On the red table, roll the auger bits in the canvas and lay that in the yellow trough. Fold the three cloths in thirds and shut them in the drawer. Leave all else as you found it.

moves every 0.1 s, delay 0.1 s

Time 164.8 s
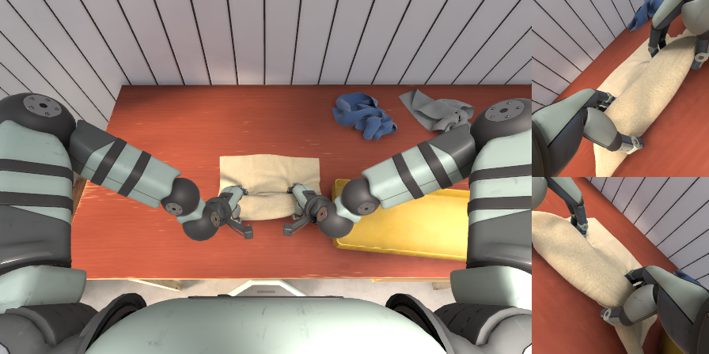C562 R519664314479598500486497599042t514517604i518568605m504574605r490568602e585572305 L483664313520598500486503401058t513495604i518421606m504428606r489429602e419572307 E500562

R500500502500501500500t501518496i500487499m500493500r500497500 L500500503t500489500i500507500m500501499r500501500
R500500501i500486499r500497500 L500500503t501481498i500512500m500503499r500502500
R500500501t501518496i500485498m499495500r500497500 L501499503t501478498i500513500m500505500
R500500502t501518496i499485498m499496500r500497500 L501499503t501479497i500513500m500506500r500503500
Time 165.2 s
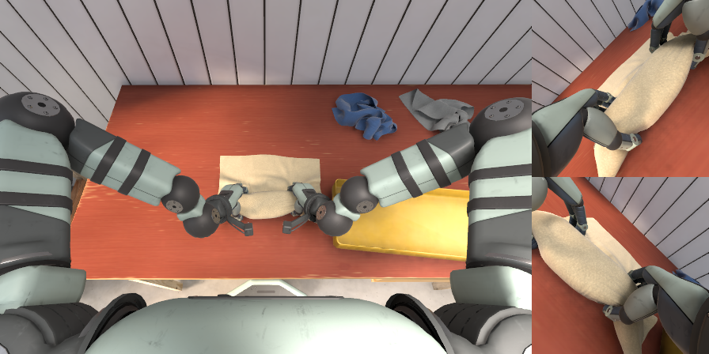C562 R519664315479598500487497599027t514525603i518562605m504569605r490565602e585572305 L483664314520598500486502401041t514484604i518429606m504431605r489431602e419572307 E500562

R500499502t500508498m500496500r500495500 L501499503t501483496i500512498m500508499r500503500
R500499502t499502500i500494500m500498500 L500499503t500485496i500512498m500509499r500503500
R500499502t499498501i500497500r500496500 L500499503t500493499i500508499
R500499502500500499500t499497501 L500499503t499499500i500504500m500504500
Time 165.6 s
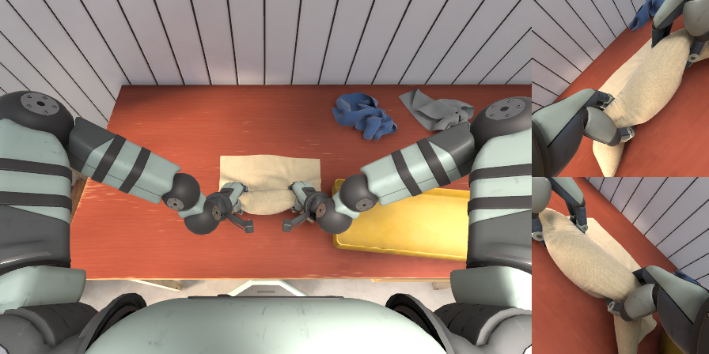C562 R519664316479598500487497599023t514526603i517558605m504565605r490560602e585572305 L483664316520598500486503401023t514474602i518437605m504438604r489435602e419571307 E500562

Rt499499501i500498500r500497501 L500499501500501499500t499503501i500501500m500502500
R499499500500500500500 Li500501500m500502501
Rt499500500i500499500 L500499499r500501500
R500499499t500501500
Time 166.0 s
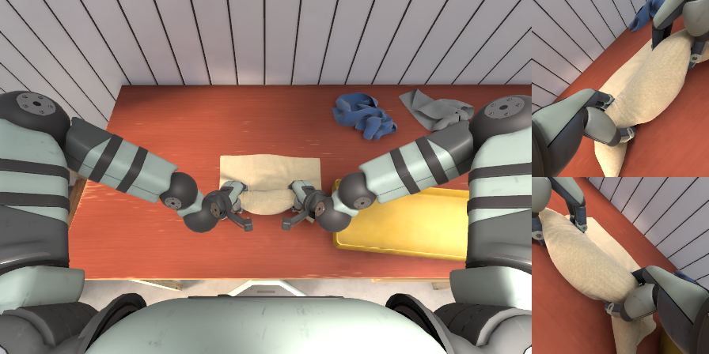C562 R519664317480598500487497599026t513523604i517559605m504565605r490557602e584571305 L483664317521598500486503401027t513478604i518437605m504440605r489435602e418571307 E500562

Rt500501500 Lt500500501
Rt500501500
hold
hold
